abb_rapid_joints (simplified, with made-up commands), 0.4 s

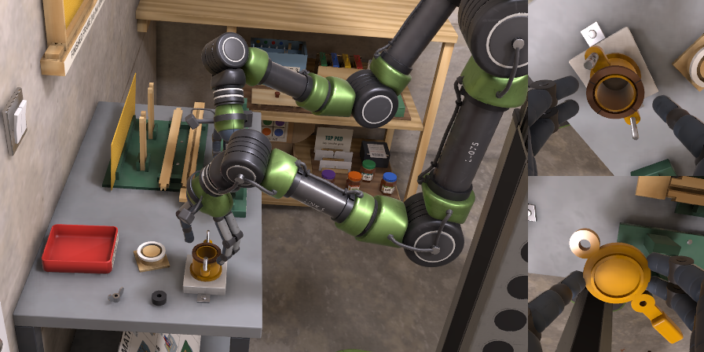R joints -23 20 96 43 -109 107, 505 37 127, 0 0 -100, 39 -92 0, 52, tips 0 -35 145, 12 34 147, -12 34 147. L joints 6 -2 116 19 -79 152, 498 231 83, 0 1 -100, 91 -41 0, 65, tips 0 42 146, 12 -41 147, -12 -41 146. Torso joints 714. Base. Camera 301 1189 920, 9 -82 -57, -98 -16 8
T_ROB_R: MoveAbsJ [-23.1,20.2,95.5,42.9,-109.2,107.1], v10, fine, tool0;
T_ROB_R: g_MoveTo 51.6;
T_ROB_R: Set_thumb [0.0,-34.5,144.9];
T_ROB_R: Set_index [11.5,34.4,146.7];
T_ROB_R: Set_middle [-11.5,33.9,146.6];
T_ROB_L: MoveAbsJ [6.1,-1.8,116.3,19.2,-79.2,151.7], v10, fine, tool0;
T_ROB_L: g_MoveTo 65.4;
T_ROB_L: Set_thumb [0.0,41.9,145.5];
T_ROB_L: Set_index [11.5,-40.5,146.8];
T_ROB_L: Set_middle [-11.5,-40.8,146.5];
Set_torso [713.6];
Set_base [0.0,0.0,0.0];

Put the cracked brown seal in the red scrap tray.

T_ROB_R: MoveAbsJ [-22.4,19.5,96.6,42.8,-109.0,107.7], v20, fine, tool0;
T_ROB_R: g_MoveTo 36.6;
T_ROB_R: Set_thumb [0.0,-18.4,141.8];
T_ROB_R: Set_index [11.5,20.1,144.3];
T_ROB_R: Set_middle [-11.5,20.7,144.3];
T_ROB_L: MoveAbsJ [6.3,-2.4,115.0,19.5,-77.5,150.8], v30, fine, tool0;
T_ROB_L: g_MoveTo 66.0;
T_ROB_L: Set_thumb [0.0,42.2,145.5];
T_ROB_L: Set_index [11.5,-40.9,146.8];
T_ROB_L: Set_middle [-11.5,-41.1,146.5];
Set_base [0.1,0.1,0.0];
